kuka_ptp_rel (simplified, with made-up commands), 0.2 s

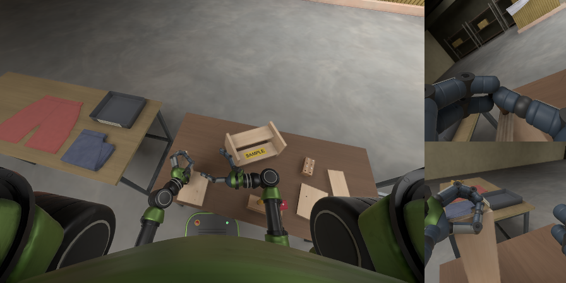R joints 2 -29 121 86 -95 5, 352 -6 376, 60 80 -8, 80 -60 1, 118, tips 0 -68 146, 12 67 147, -12 67 147. L joints -10 -41 126 49 -31 4, 421 136 346, 100 -3 -1, -3 -78 -62, 0, tips 0 6 129, 12 -5 129, -12 -8 131. Torso joints 824. Base. Head 0 60. Camera 97 0 1013, 50 0 -87, 0 -100 0

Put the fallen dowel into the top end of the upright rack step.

R: GRIP(118.1)
L: PTP_REL {A1 0.18, A2 0.09, A3 -0.46, A4 0.69, A5 0.10, A6 -0.81}
